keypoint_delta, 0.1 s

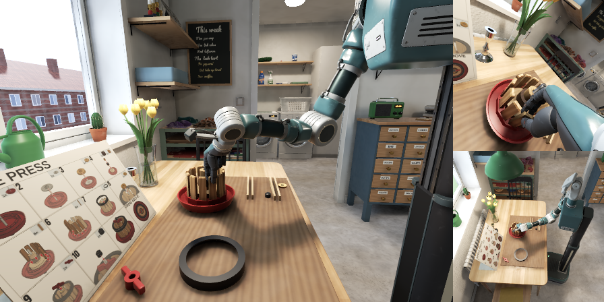R -51 259 671, -3 100 4, -36 -5 93, 4, tips 14 36 124, 24 55 125, 6 56 125, -10 43 56, -22 42 51. Base. Camera 1136, 0 24 97, 100 1 0

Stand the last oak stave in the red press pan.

R501501499497500507501500499t500507498i499496499m500497499r500499500l501500500
